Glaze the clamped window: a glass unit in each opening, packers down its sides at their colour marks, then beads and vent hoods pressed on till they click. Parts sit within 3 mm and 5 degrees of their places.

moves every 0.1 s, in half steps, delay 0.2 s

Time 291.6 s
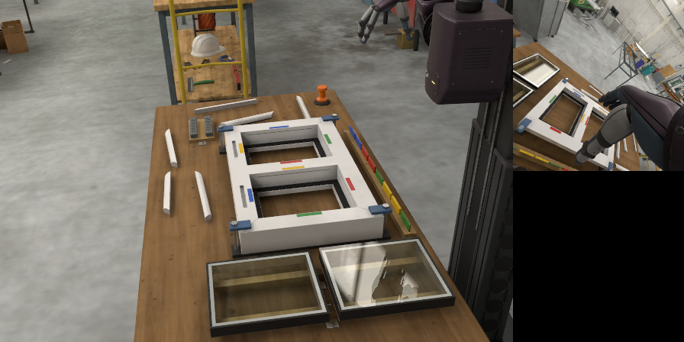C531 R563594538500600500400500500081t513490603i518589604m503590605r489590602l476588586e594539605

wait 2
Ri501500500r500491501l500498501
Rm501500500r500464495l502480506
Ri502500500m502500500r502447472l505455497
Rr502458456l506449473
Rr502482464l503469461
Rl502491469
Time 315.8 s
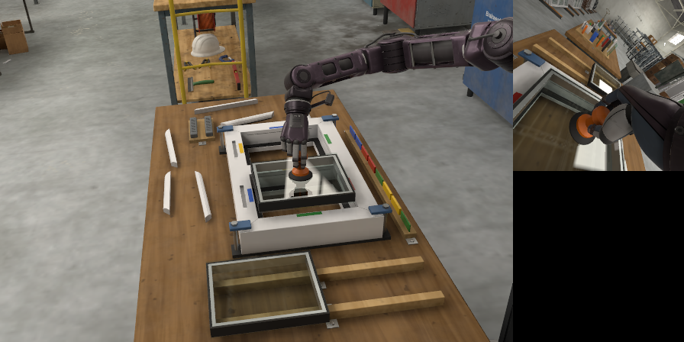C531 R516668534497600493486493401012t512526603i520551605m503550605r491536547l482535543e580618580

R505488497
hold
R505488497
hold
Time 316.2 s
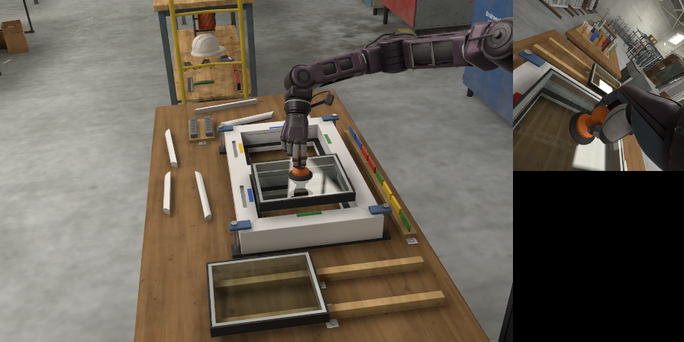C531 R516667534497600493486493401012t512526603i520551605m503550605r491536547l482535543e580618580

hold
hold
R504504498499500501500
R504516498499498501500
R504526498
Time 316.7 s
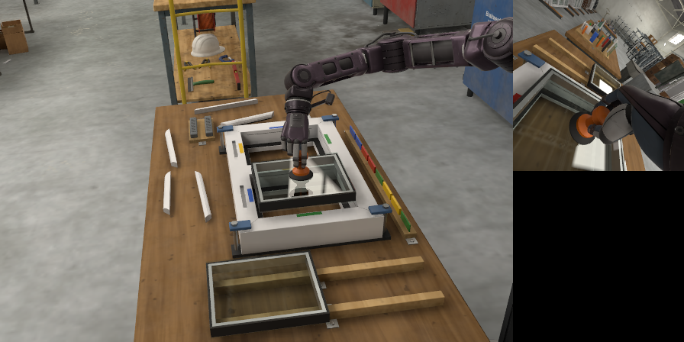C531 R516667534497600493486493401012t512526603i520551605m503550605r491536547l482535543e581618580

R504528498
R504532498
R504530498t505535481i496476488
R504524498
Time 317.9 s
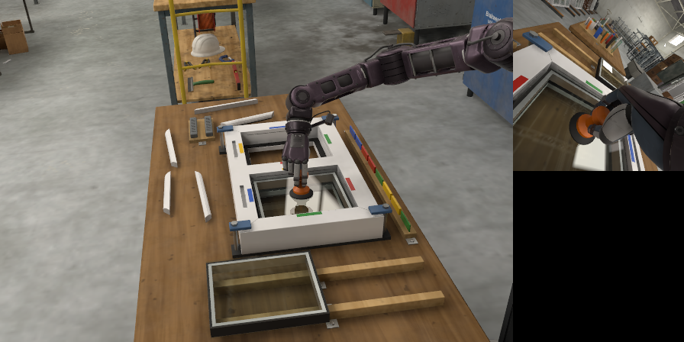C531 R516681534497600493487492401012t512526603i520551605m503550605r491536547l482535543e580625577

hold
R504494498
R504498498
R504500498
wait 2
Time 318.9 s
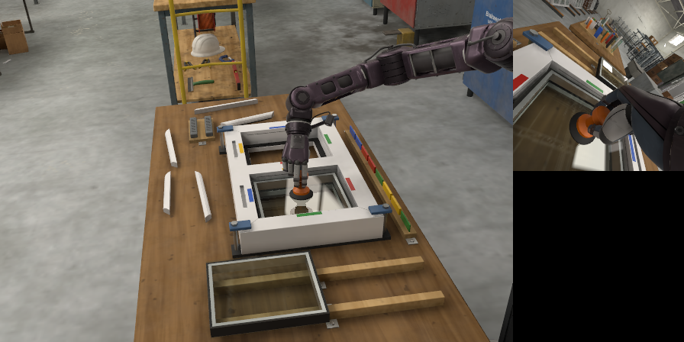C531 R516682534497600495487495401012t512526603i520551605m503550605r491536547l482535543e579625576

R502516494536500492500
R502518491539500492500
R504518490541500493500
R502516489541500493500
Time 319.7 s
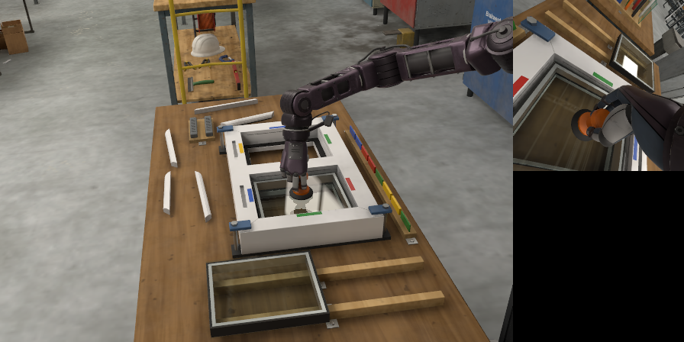C531 R515681531504594534487534407012t512524603i520549604m503549603r491536547l482535543e571623569

hold
R505520507
hold
Rt504534484i501482493m500486493
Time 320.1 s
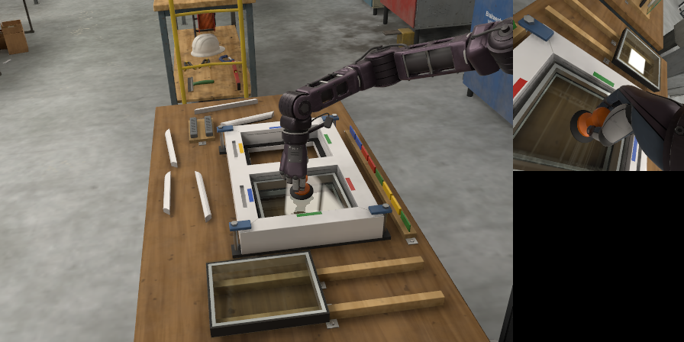C531 R515681531504592538487538409013t513525603i516551604m504549604r491536547l482535543e570622568

Rt503530487i501484494m500488494
Rt503527489i501485494m502490495
Rt502525491i499487495m503492496
R506516502t501524492i498487496m502493497
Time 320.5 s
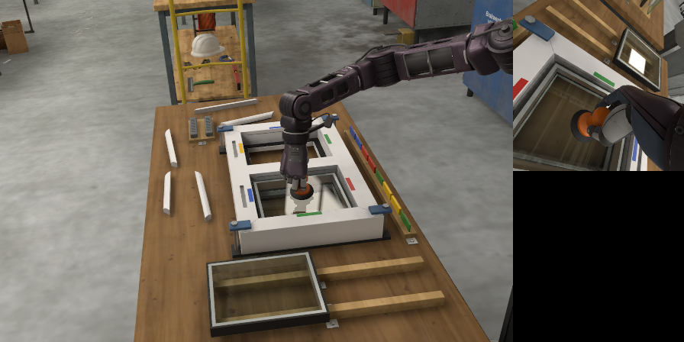C531 R516681531504592538487539409012t513525603i519551605m502548603r491536547l482535543e570622568

R509508502t500523493i497488497
R506502502t500522493i498488496m501493497e499494501
R506496502t500520493e497488503
R506484502t500519494e498480506
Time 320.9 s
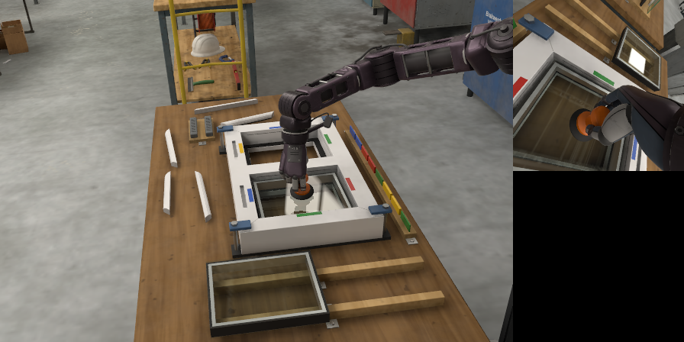C531 R515681531504592539487539409013t515525603i520552606m504549604r491536547l482535543e570622569

R506464502m500491495e498474509
R506450500492500501500t501518494e503466518
R506456502473500503500
R505466507458500505500t502518494
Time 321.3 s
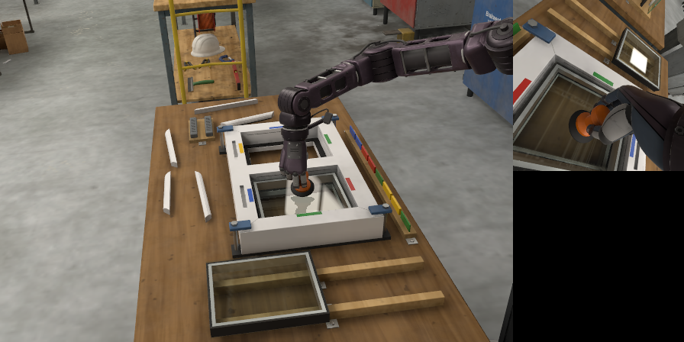C531 R516675532505592538487538409013t514526604i521552606m504550605r491536547l482535543e570617571

R503472508448500507500
R502474507451500507500
R502480504462500507500
R501486501475500504500
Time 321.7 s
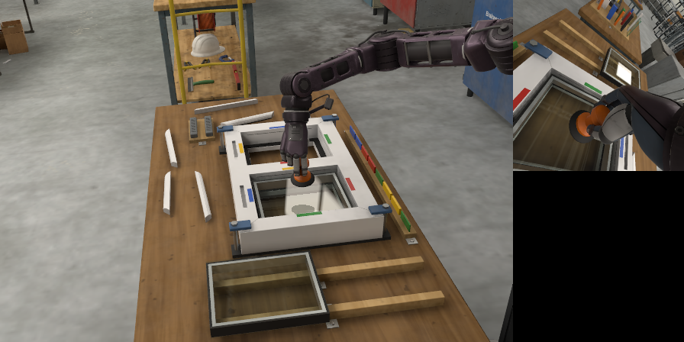C531 R516669532501600508486508401013t513526604i521552606m504550605r491536547l482535543e576614578

hold
Rt503518494
hold
hold
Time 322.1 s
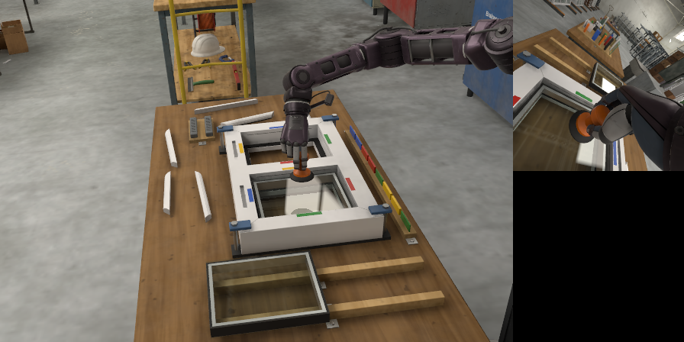C531 R516667532499600496486496401013t514526604i521552606m504550605r491536547l482535543e578614580

hold
hold
R501502499
hold
R501502499t504518494
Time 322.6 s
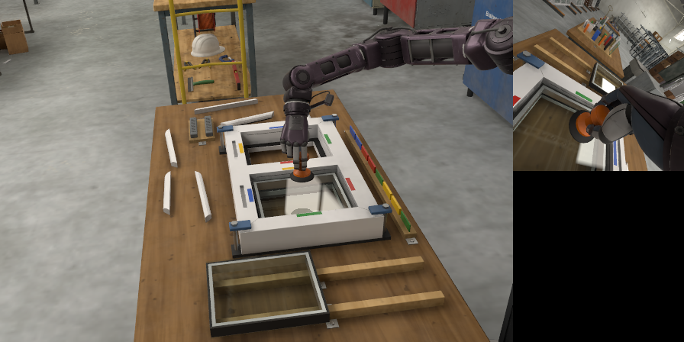C531 R516667532499600496486496401013t514526604i521552606m504550605r491536547l482535543e578614580

hold
hold
hold
B501501504
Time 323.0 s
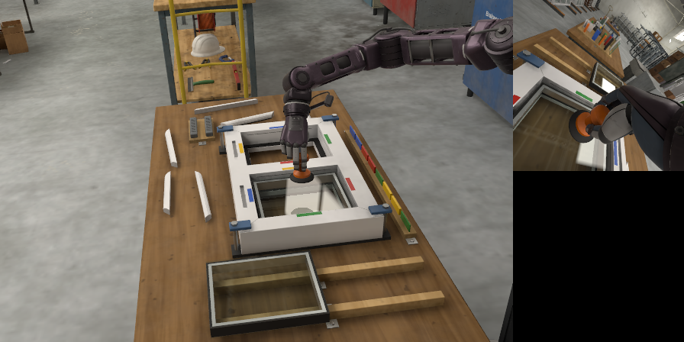C531 R516668532499600496486496401013t515525604i521552606m504549605r491536547l482535543e578615579

B502505516
B504510535
B506515552
B508519562
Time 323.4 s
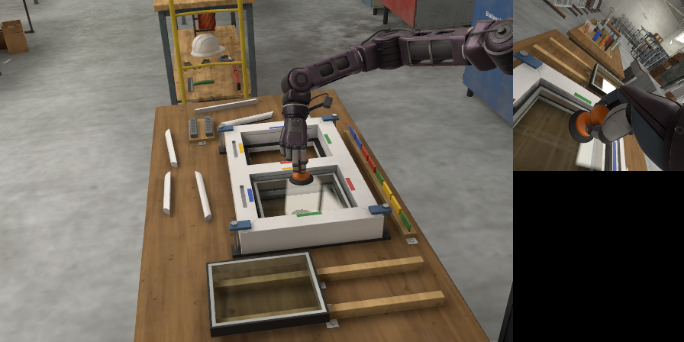C531 R514668525499600496491496401013t515525604i521552606m504549604r491536547l482535543e574614574

B508520563
B507517557
B505513544
B503508526
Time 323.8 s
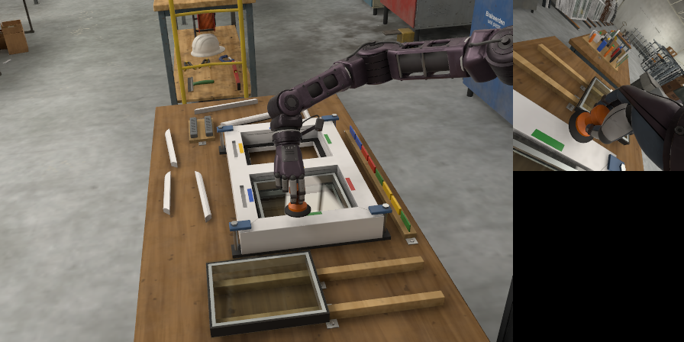C531 R511668490500600497508497400013t515525604i521552606m504549604r491536547l482535543e561615550

hold
R503498503
hold
hold
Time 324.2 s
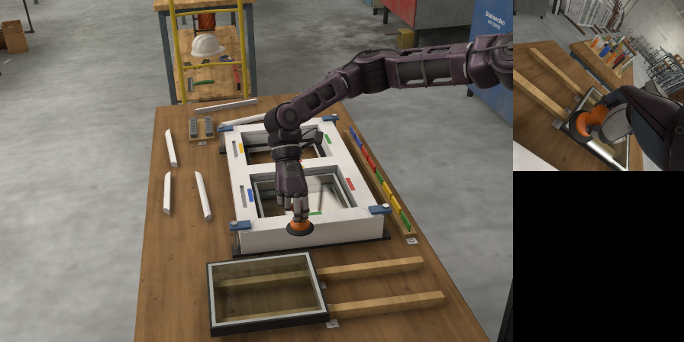C531 R511668482500600496513496401013t515525604i521552606m504549604r491536547l482535543e559615543

hold
R487498475500516500500
R472498456500536500500
R458498436500550500500
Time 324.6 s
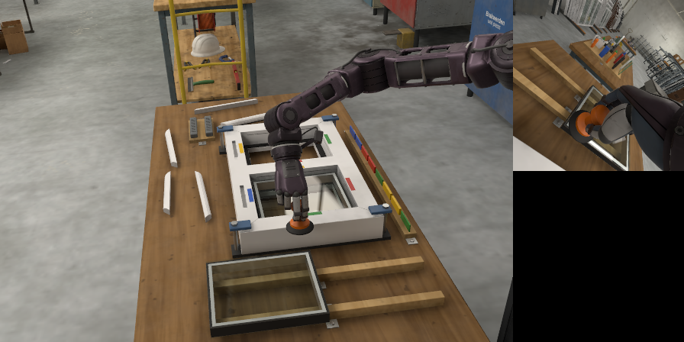C531 R509668479500600496506496400013t515525604i521552606m504549604r491536547l482535543e558615543

R452498425500558500500
R447496418500562500500
R447500418500564500500
R450516424500560503500
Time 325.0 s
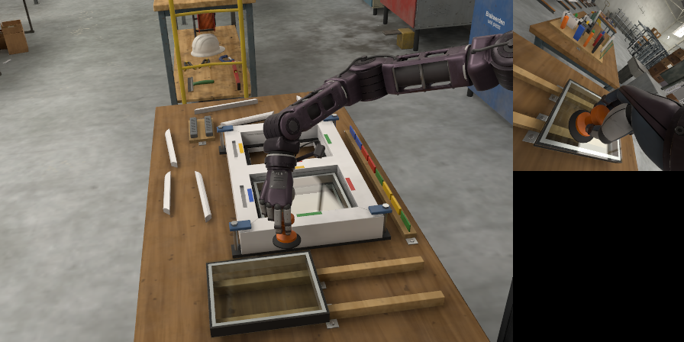C531 R501668467500600497472497404013t516525604i521552606m504549604r491536547l482535543e554618535

R456536429500554503500
R472550454499538501500
R487552475499520501500
R498536496
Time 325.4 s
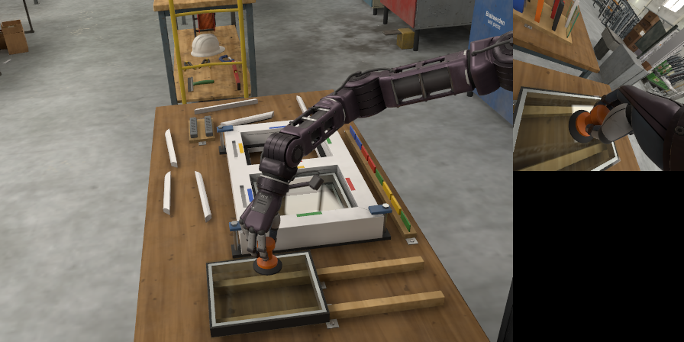C531 R491676453499600497439497421013t516525604i521552606m504549604r491536547l482535543e551622522

hold
hold
R504498498
hold
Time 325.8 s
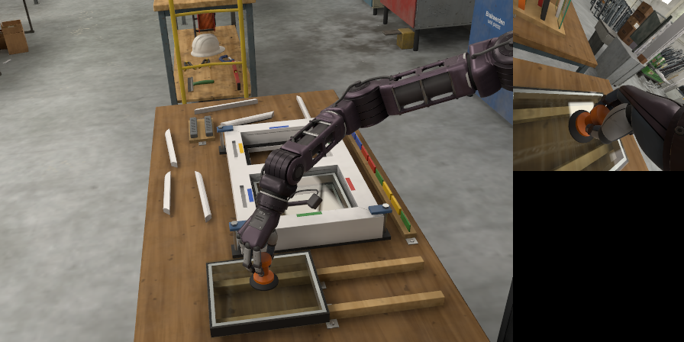C531 R491679453498600497438496421013t516525604i521552606m504549604r491536547l482535543e551624520

R504506501501500501500t503528488i496481492m500486492
R505518507503500505500t505536480i495477489m500482488
R506524508505500507500t505537480i495476489
R503522505t505537479i494475488m500480488
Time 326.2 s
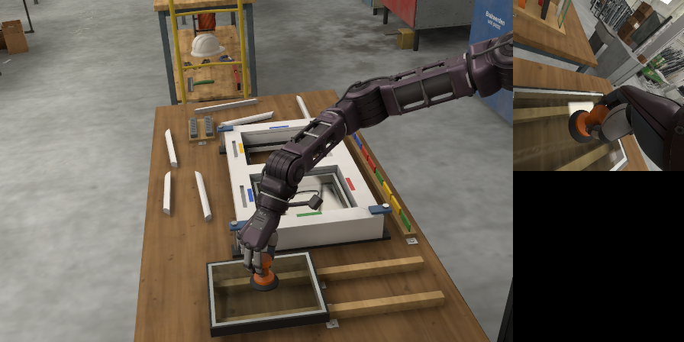C531 R491681454497600498438496421012t516526604i521552606m504549604r491536547l482535543e552625521

R504516501
Rm500482489
R504502498
R504488498
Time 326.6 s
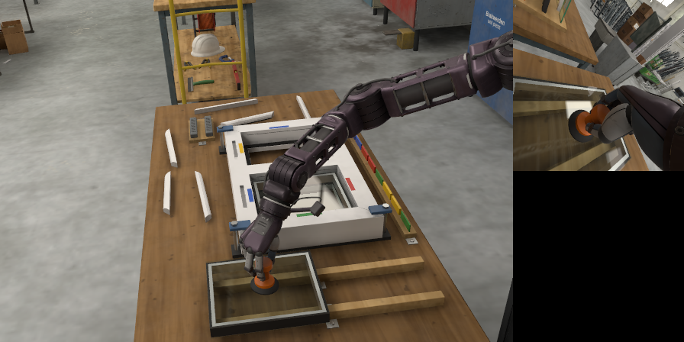C531 R491683454494600499438495421010t517527603i522552606m504547604r491536547l482535543e552626521

R504474498
R504460498e494478510
R504454498
hold
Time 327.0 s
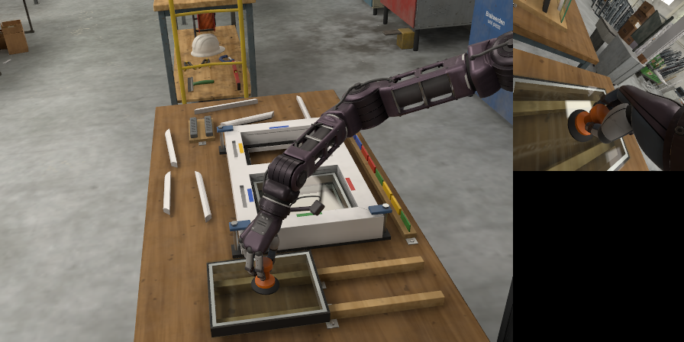C531 R491681454495600500438497421010t518527603i522552606m505547604r491536547l482535543e552625522

R506476500t502536480i493474487
hold
hold
hold
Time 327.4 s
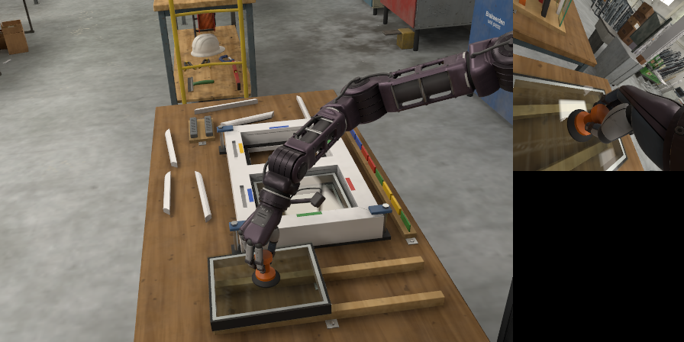C531 R491677454495600499438496421010t518527603i522553606m505547604r491536547l482535543e551623523

hold
R506466500
R506442500500500503500
R503416500500500506500
R506414500500500506500
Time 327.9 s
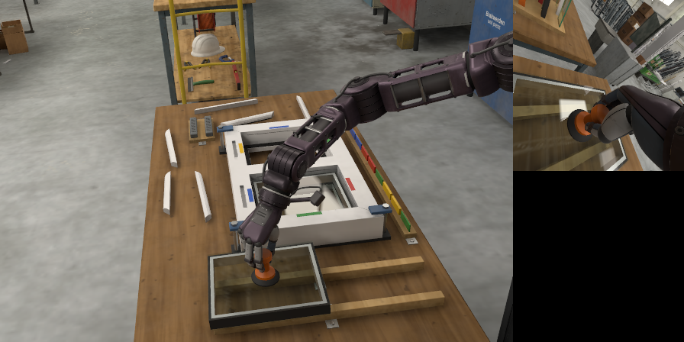C531 R491674454495600499439496421010t518527603i522553606m505547604r491536547l482535543e551621524

R506420500
R506438500500500503500
R504462498t501536480
hold
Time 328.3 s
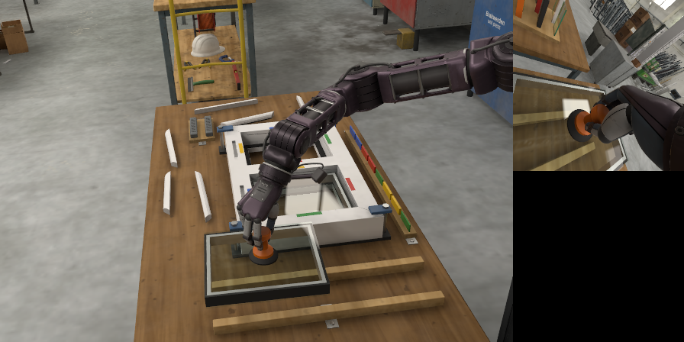C531 R491660454492600500439495421010t518527604i522553606m505547604r491536547l482535543e550616526

hold
hold
hold
hold
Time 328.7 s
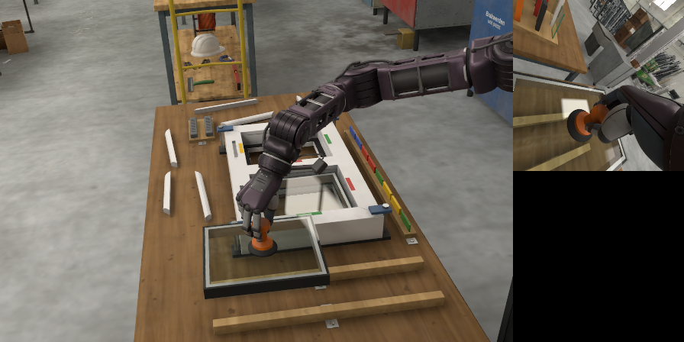C531 R491658454491600500439495421010t517527603i522553606m505547604r491536547l482535543e550616526

R507490501
hold
Rt500536480
hold
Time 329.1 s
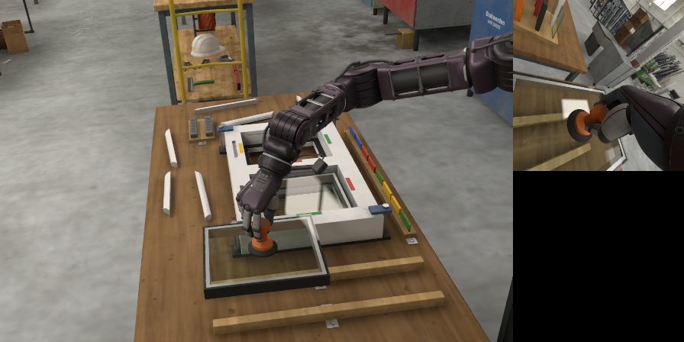C531 R491658454491600500439495421010t517527603i522553606m505547604r491536547l482535543e550616526

hold
B499498498
B498492490
B495482477
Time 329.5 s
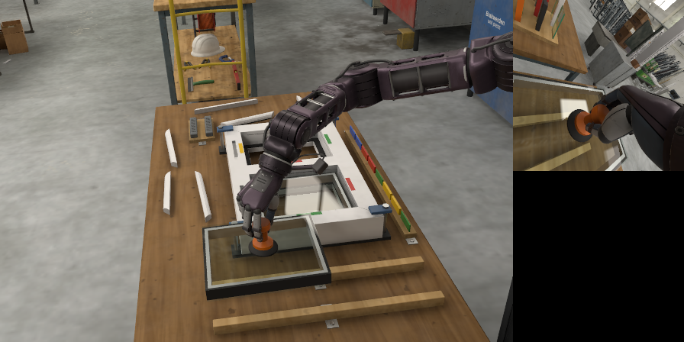C531 R491658454491600500439495421010t517527603i522552606m505547604r491536547l482535543e550616526

B491471464
B488461453
B486453444
B484448436
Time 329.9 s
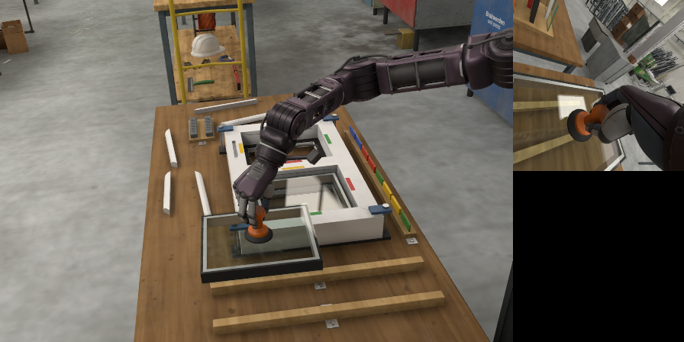C531 R487658474491600501433495426010t517527603i522553606m505547604r491536547l482535543e551616547

B481444431
B481443429
B481443429
B482446432
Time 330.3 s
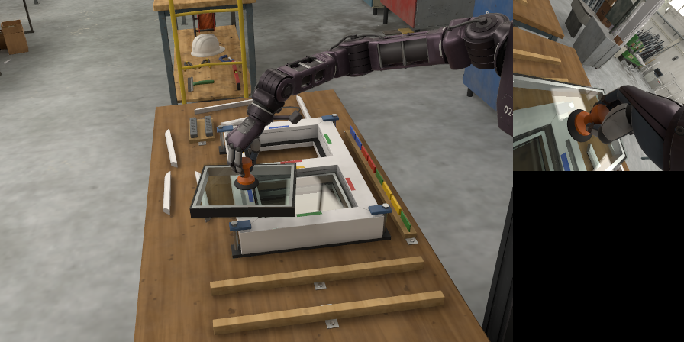C531 R482658528492600502421495439010t517527603i522552606m505547604r491536547l482535543e559616588

R505490497 B483450439
B486456447
B489464456
B492474467
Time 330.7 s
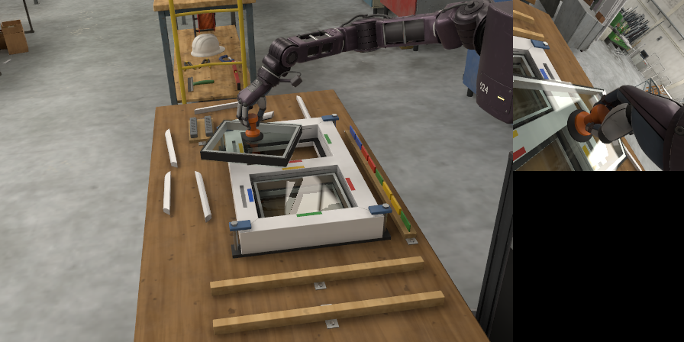C531 R489658588492600504410494457010t516527604i522552606m505547604r491536547l482535543e574616625

B495484480
hold
hold
hold
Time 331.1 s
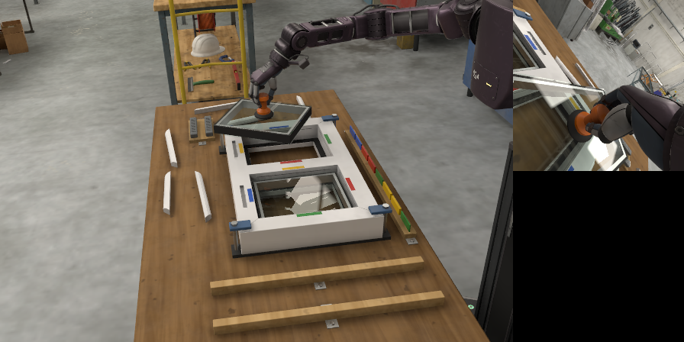C531 R494658606492600504407494463010t516527604i522552606m505547604r491536547l482535543e581616638

Rt500536481m499482488
hold
hold
hold
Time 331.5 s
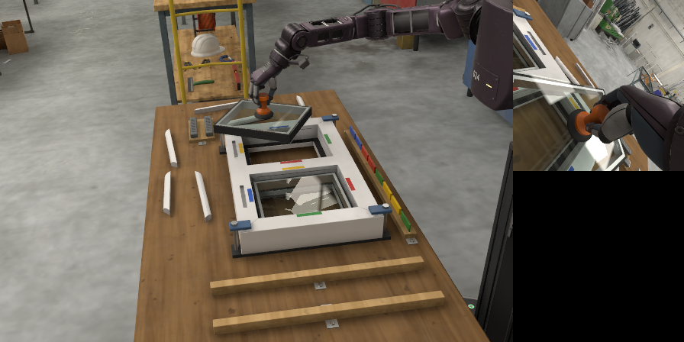C531 R494658605492600504407495463010t516527604i522552606m505547604r491536547l482535543e581616638

hold
R504490496
R508490497500496500500
R515490492500488500500
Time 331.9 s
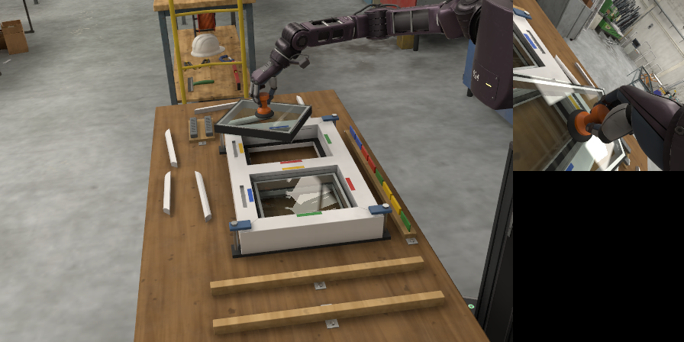C531 R494658605492600504407495463010t516527604i522552606m505547604r491536547l482535543e581616638

R523490486500480500500
R531490480500472500500
R536490478500466500500
R537490477500464500500
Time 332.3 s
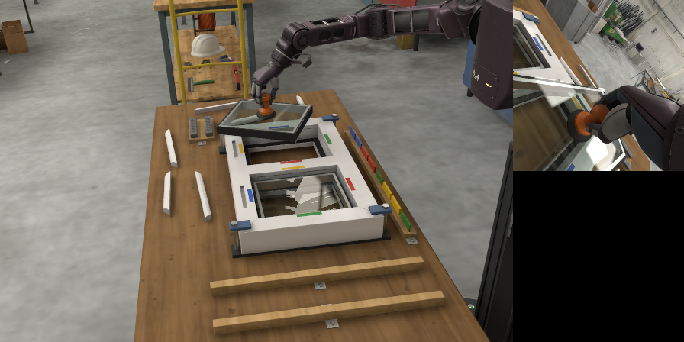C531 R497658603492600503413495452010t516527604i522552606m505547604r491536547l482535543e582615639

R537490477500464500500
R535490475499466501500
R534498477499466501500
R531520480500468500500
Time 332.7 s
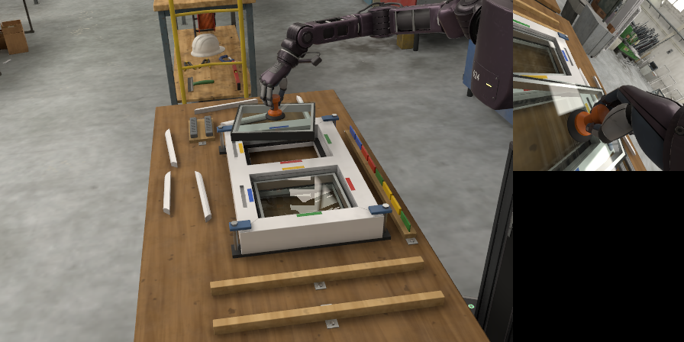C531 R503658600492600502425495434010t516527604i522552606m505547604r491536547l482535543e585615641

R527538484501474499500
R518542489
R508530494500496500500
R505512497
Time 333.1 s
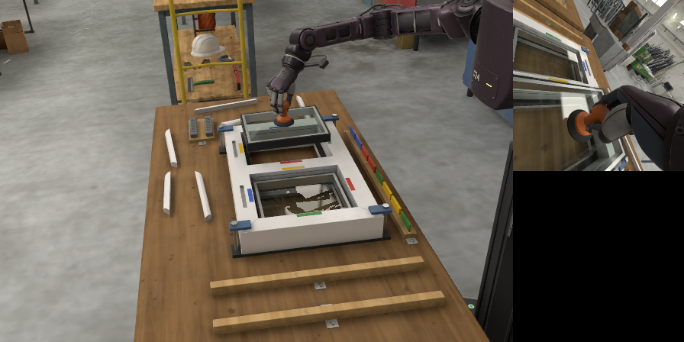C531 R508664596491600500440495420010t516527604i522552606m505547605r491536547l482535543e586618641

hold
hold
hold
hold
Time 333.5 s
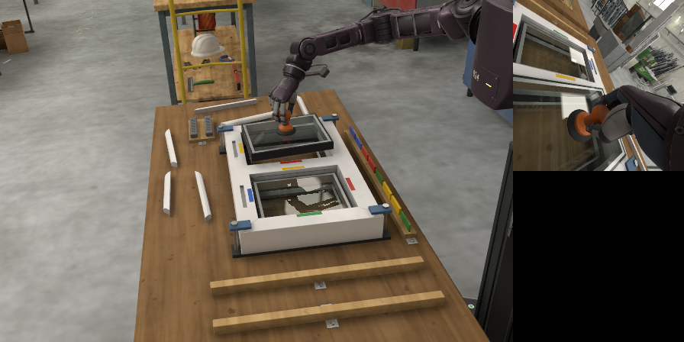C531 R508668596491600500440495420010t516527604i522552606m505547605r491536547l482535543e586619640

hold
R503490497
R503488497
hold
R503490497
hold
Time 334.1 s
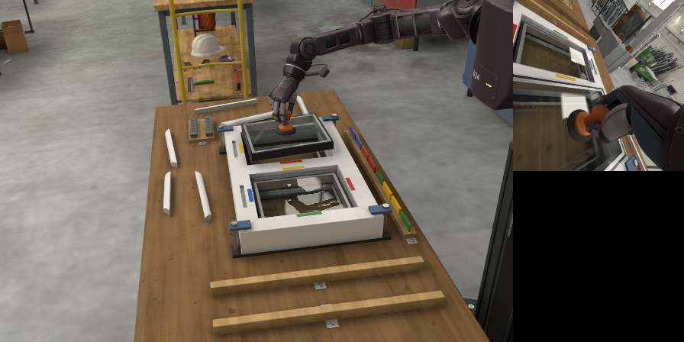C531 R508668596491600500440495420010t516527604i522552606m505547605r491536547l482535543e586619640

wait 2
R504494498500504503500
R504498498500510506500
R505498497
R505496497500504503500
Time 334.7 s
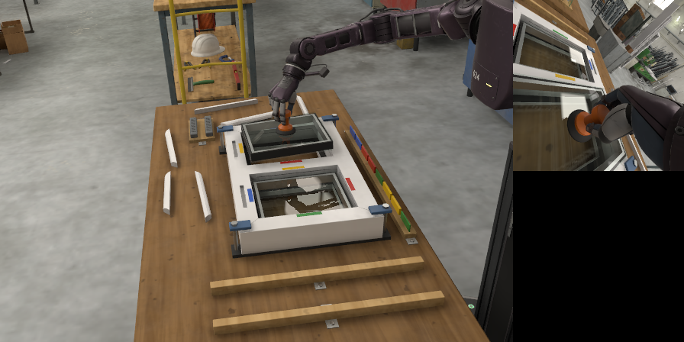C531 R508668596490599500438494422010t516527604i522552606m505547605r491536547l482535543e586620641

R504504498
R504516498
R503524497
R503524497
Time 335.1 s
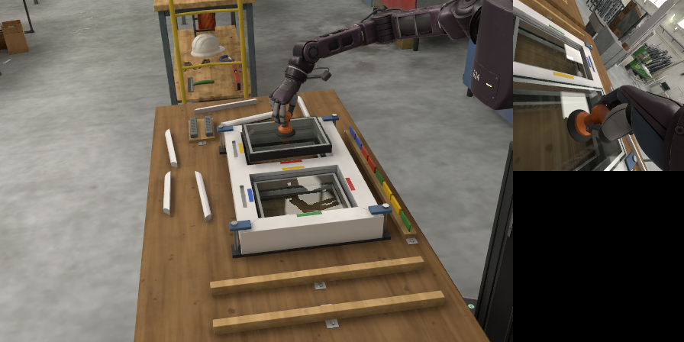C531 R508671596489599501436493423010t516527604i522552606m505547605r491536547l482535543e587621641

R503524497
R504522498
R504518498
R505512497
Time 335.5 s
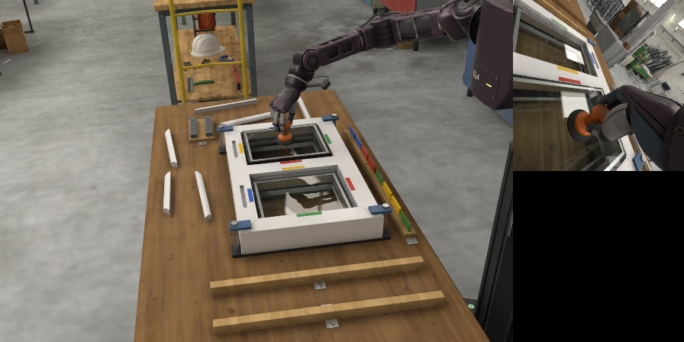C531 R508678596489599501436493423010t516527604i522552606m505547605r491536547l482535543e587624639

Rt502535481i494473486m499481486
hold
hold
hold
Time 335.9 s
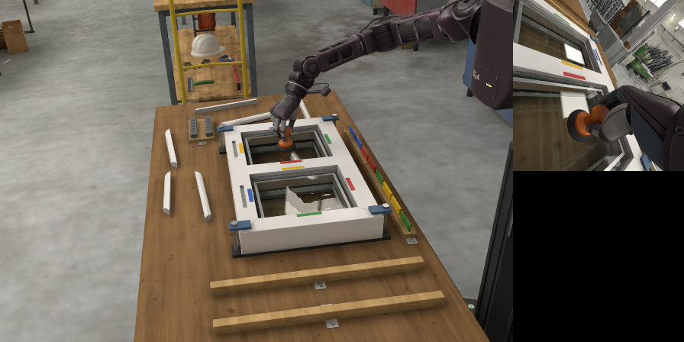C531 R508681596489599501436493423010t516527604i521552606m505547604r491536547l482535543e587625639

hold
R503492497501498501500
hold
hold
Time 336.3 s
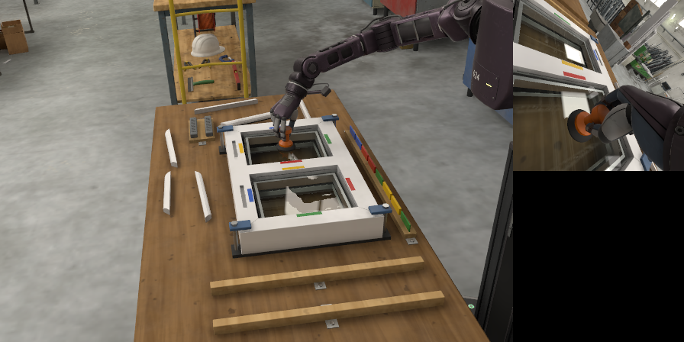C531 R508681596488599501437493423010t516527604i521553606m504547604r491536547l482535543e587625639

R504490498
R504494498
R504498498
R504498498
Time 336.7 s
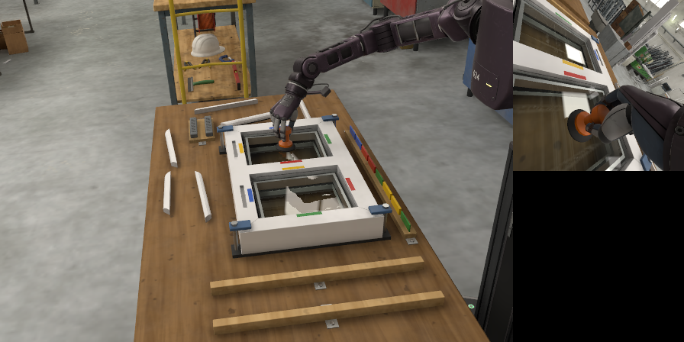C531 R508681596488599501437494422010t516527604i521552606m504547604r491536547l482535543e587625639

hold
hold
R504496501500498500500
R503496505
R502496510500498500500
